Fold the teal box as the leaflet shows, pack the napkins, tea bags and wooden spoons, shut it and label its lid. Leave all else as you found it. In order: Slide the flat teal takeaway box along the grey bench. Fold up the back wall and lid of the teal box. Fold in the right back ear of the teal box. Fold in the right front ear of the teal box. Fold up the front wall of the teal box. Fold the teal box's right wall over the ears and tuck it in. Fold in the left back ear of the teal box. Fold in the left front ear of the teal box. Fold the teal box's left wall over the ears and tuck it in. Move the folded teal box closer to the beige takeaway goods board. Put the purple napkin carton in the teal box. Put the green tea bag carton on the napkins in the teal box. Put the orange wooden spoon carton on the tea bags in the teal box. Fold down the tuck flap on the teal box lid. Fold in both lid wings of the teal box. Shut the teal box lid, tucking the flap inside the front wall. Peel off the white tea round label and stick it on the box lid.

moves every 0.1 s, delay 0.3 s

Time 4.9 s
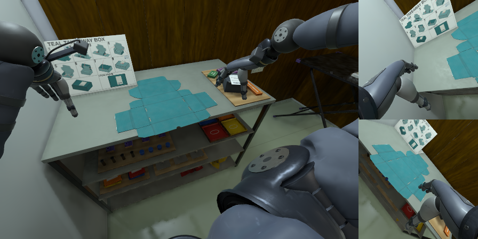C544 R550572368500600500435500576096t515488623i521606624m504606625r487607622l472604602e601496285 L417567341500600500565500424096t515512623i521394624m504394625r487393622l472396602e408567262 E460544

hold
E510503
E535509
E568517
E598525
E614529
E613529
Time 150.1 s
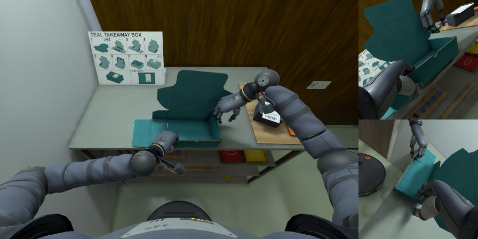C554 R553628345508600500400508500028t515525624i521568626m504568625r487569621l473570609e610595282 L497642320517596523469527409000t516458623i520439624m504447625r488446622l472444609e400607273 E500554

L501507497
L500502499500500500500
hold
Lt498495498i501503499
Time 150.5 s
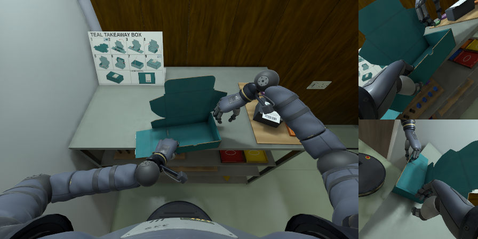C554 R553628345508600500400508500028t515525624i521568626m504568625r487569621l473570609e610595282 L497650316516596523471527408000t516458623i520439624m504447625r488446622l472444609e402610269 E500554

Lt498493497m500503498
hold
R499499498 Lt498494498
hold
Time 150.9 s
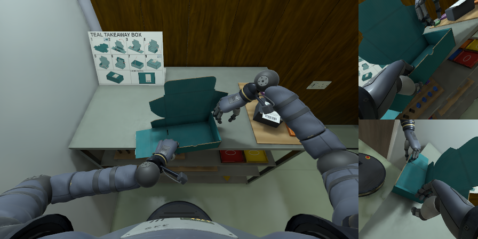C554 R553628345508600500400508500028t515525624i521568626m504568625r487569621l473570609e610595282 L497650316516596524471527408000t515458623i521439624m504447625r488446622l472444609e402611269 E500554

R500499499
hold
Lt498496499
Lt498495498
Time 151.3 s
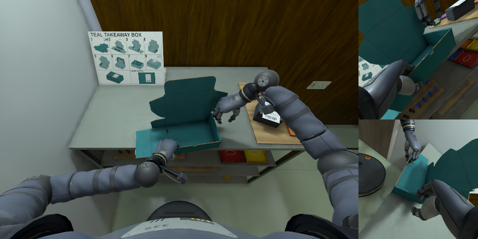C554 R553628344509600500400509500028t515525624i521568626m504568625r487569621l473570609e610595282 L497650316516596523472527408000t516457623i521439624m504447625r488446622l472444609e402611269 E500554

R495500500500499500500t500493500i500507500m500507500r500507500l500508500
R486501500502498501500t500484500i500516500m500516500r500516500l500517500 Lt498494498
R476502500503497502500r500513500
R466503499504496504500r500509500l500508500
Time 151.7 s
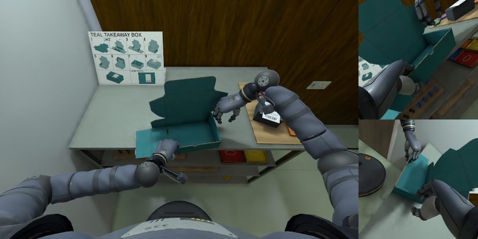C554 R553628344509600500400509499028t515525624i521568626m504569625r487569621l473570609e610595282 L497650316516596523472527408000t516457623i521439624m504447625r488446622l472444609e402611269 E500554

R459503500505495504500r500503500
R457504500505495504500
R462508500505495504500
R473518500504496503500
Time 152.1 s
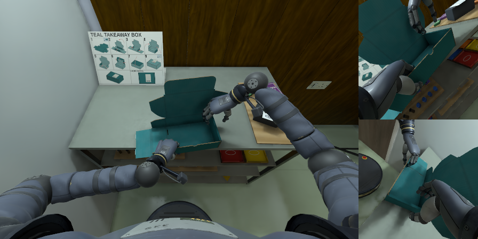C554 R540629344504600505400505494059t514510624i521584626m504584625r487584622l473587609e606598284 L497650316516596523472527408000t516457623i521439624m504447625r488446622l472444609e402611269 E500554

R485528500502498502500
R495533500
R499533500
R500529500
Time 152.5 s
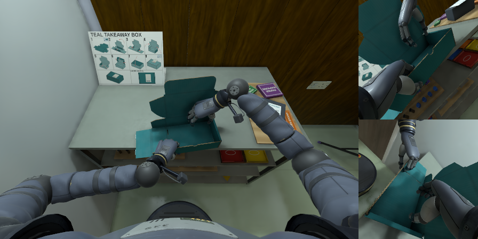C554 R526635345499599512401501488060t515509624i521584626m504584625r487585622l473587609e598602286 L497650316516596523472527408000t516457623i521438624m504447625r488446622l472444609e402611269 E500554

R500524500
R501519500
R500516500
R500514500
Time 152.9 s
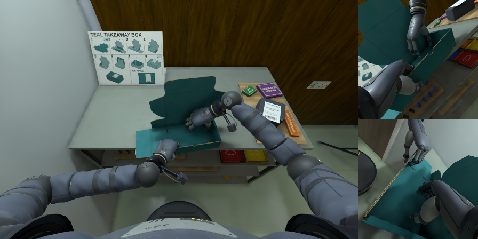C554 R525648345499599512401500488060t515509624i521584626m504584625r487585622l473587609e596606283 L497650316516596523472527408000t516457623i521438624m504447625r488446622l472444609e402611269 E500554

R502512499500501500500i500501500 Li499505499m500503499
R504512497500503499500
R506512495500505498500t501500500i500503500 Lt499498499i500503499m500502499
R507512494499506498500t503500500 Lt499500500i501500500m500501500
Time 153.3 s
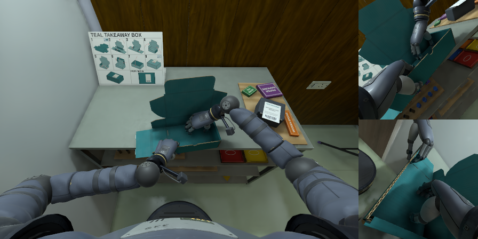C554 R525653345497599512401499488059t514509624i521582625m504584625r487585622l473587609e595608282 L497650317516596524472527408000t516456623i521438624m504446625r488446622l472444609e402611270 E500554

R507512494t505499500 Lt500502500i501498500m500499500r500498500l500499500
R505511495499502498500t506497501 Lt500503500i500497500m500497500r500497500l500497500
Rt507496501i502498500 Lt500504500i500496500m500496499r500495500l500495500
Rt508496501 Lt500511500i500493500m500490499r500491500l499490500
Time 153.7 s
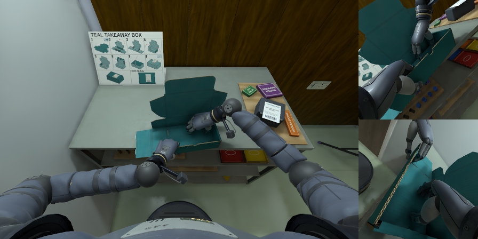C554 R526653344498599513400498495058t511512624i520586625m504584625r487585622l473587609e597609279 L497650316516596524472527408000t516457623i521437624m504446626r488446622l472444609e402611269 E500554

Rt508496501i503497501 L501497501t500512501m500490500r500490500l500491500
Rt508496501 L501490501i500497501l500493500
Ri503496501 L501482501t499505501i500501501
Rt507497500 L500475501t499503500i500504500
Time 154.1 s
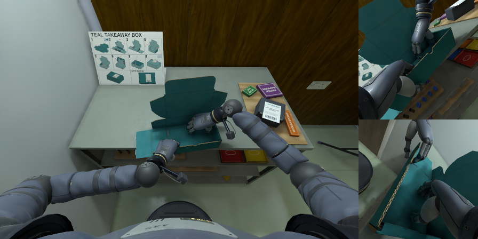C554 R527653344499599514400499496060t513511624i520587625m504584625r487585622l473587609e598609279 L497650316516596523471527408015t516464623i521431625m504438625r487438622l472436609e402611269 E500554

Rt504498500i502499500 L500470501i500505500e500494512
Rt500505500i500497500m500499500 L501469501t500501500e501493514
R504512497t499510500i500495500m500497500 L501472502
Rt499511500 L501478501
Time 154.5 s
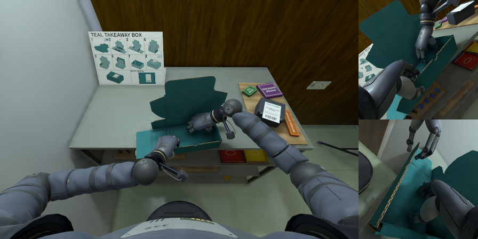C554 R527653344499599514400499496062t516508625i521586625m504584625r487585622l473587609e598609279 L497641316516596524471527408024t515472624i521432625m504434625r487433622l472431609e402610271 E500554

Rt500509500 L501486501
Rt500506500i501494500m500501500 L500494502
Rt500504500i501495500
Rt500503500
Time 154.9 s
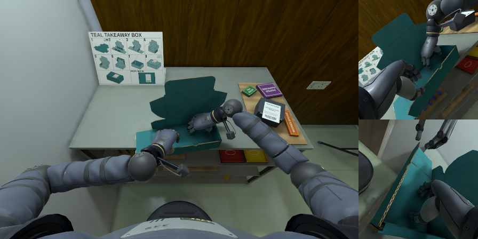C554 R527653344499599513400500496059t515510624i520588625m504582625r487585622l473587609e598609279 L497630316516596524471527408024t515473624i521434625m504434625r487433622l472431609e403608276 E500554

Rt500502500i501496501
Rm500501500
Rt500502500
Rt500501500i501497500 L501500500
Rt500502500
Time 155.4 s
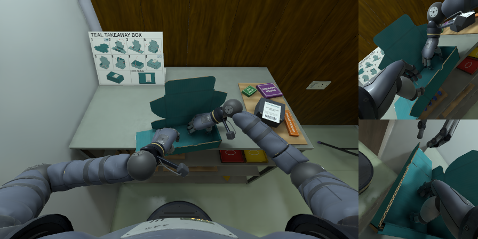C554 R527653344499599513400500496060t515510624i520587625m504583625r487585622l473587609e598609279 L497629316516596524471527408024t515473624i521434625m504434625r487433622l472431609e403607277 E500554

hold
hold
Rt500501500 Le501504496
L501500502e505514484
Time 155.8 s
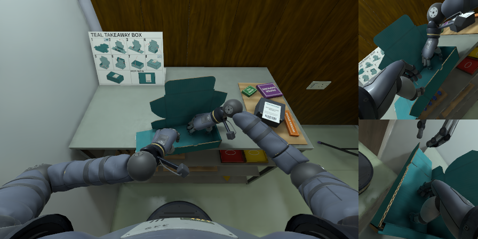C554 R527653344499599513400499496061t515510624i519587625m504584625r487585622l473587609e598609279 L497629316516596524471527408024t515473624i521434625m504434625r487433622l472431609e403608277 E500554

L501500501e510522472
Le513524467
Le516523466
Le519522465
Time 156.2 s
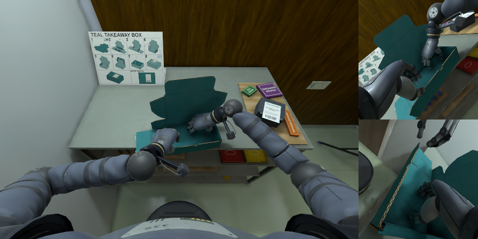C554 R527653343499599513400499496061t515509624i519587625m504584625r487585622l473587609e598609278 L498629316516596523471527408024t515473624i521434625m504434625r487433622l472431609e406613270 E500554

Le522521464
Le524519464
Le527516464
Le530514464
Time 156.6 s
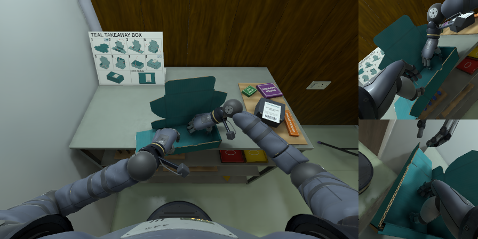C554 R527653344499599513400499496061t515509624i519587625m504584625r487585622l473587609e598609279 L498629316516596523471527408024t515473624i521434625m504434625r487433622l472431609e411620259 E500554

Le531511466
Le520506479
hold
hold
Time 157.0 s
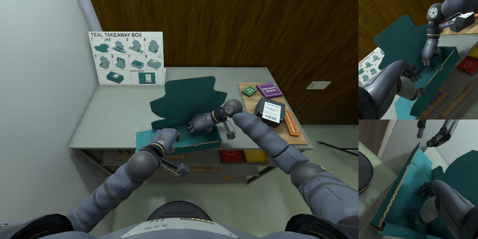C554 R527653343499599513400499496061t515509624i519587625m504584625r487585622l473587609e598609279 L498629316516596523471527408024t515473624i521434625m504434625r487433622l472431609e423627243 E500554

L491501508499501500500t500496500i500505500m500505500r500505500l500505500
L481501515498502501500
L470502523497504502500t500496500i500505500m500505500r500505500l500505500
L461503529495506503500t500496500i500505500m500505500r500505500l501505500
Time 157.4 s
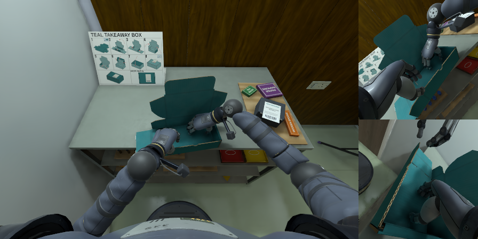C554 R527653343499599513400499496061t515509624i519587625m504584625r487585622l473587609e598609279 L498629316516596524471527408024t515473624i521434625m504434625r487433622l472431609e428629238 E500554

L456503534495507503500t500496500i500505500m500505500r500505500
L457504536495509502500t500496500i500505500m500505500r500505500l500504500
L461508538494511502500t500496500i500506500m500505500r500505500l500504500
L464511540493513502500t500496500i500506500m500505500r500505500l500504500
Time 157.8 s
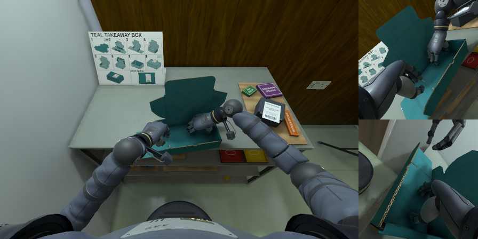C554 R527653344499599513400499496061t515509624i519587625m504584625r487585622l473587609e598609279 L485630324514597518465522409013t515468624i521440626m504440625r487439622l472438609e416625246 E500554

L470513541495514501500t500496500m500505500r500505500l500504500
L477515542499514500500t500496500l500504500
L485518541503514499500t500496500
L494520538507514498500t500496499i499503499m500502499
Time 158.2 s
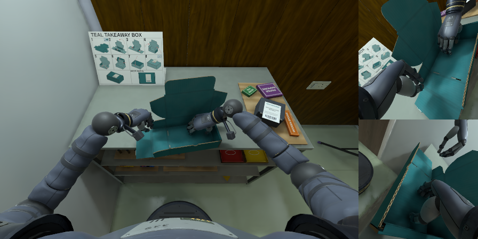C554 R527653344499599513400499496061t515509624i519587625m504584625r487585622l473587609e598609279 L467633340512599507450513414001t515463624i522447626m504446626r487446622l472443609e401614258 E500554

L507522529509514497500t502484494i499510496m500505498
L518522520509514496500t504471485i498517492m501508496
L520517513508512497500t503478490i498513494m501505497
L516512508506508498500t502488495i499509496m501502498
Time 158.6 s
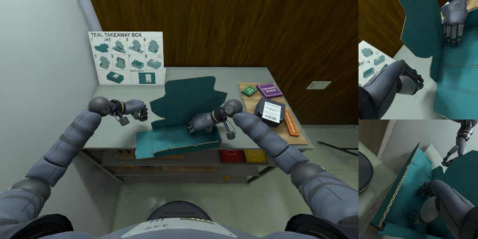C554 R527653343499599513400499496061t515509624i519587625m504584625r487585622l473587609e598609278 L460640357515599508433516428000t515460625i521449626m504450625r487449622l472447609e399609268 E500554

L509507504503504499500t501499499i500504499m499500500
Lt501501500i501503499m499499500
hold
Lt500500499i500502499
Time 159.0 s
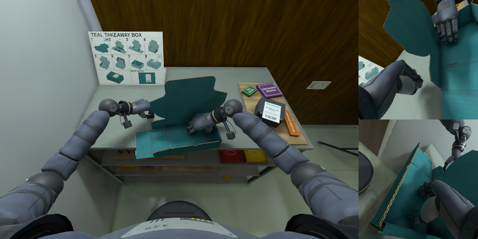C554 R527653343499599513400499496061t515509624i519587625m504584625r487585622l473587609e598609278 L467647364522596516423527443000t514455623i520448626m504451624r487449622l472447609e405611272 E500554

hold
hold
L502502492m501501500
L505502482
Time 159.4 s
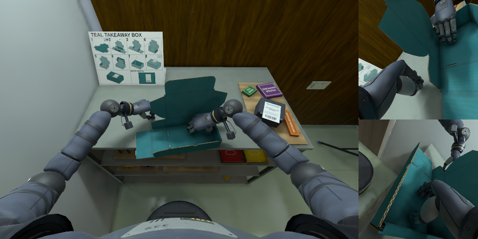C554 R527653343499599513400499496061t515509624i519587625m504584625r487585622l473587609e598609279 L468647364522596516422528444000t514460624i521451625m503450625r487449622l472447609e406612272 E500554

L507503476
L508504473
L511506472e497507477
L514507473500499499500e500509476
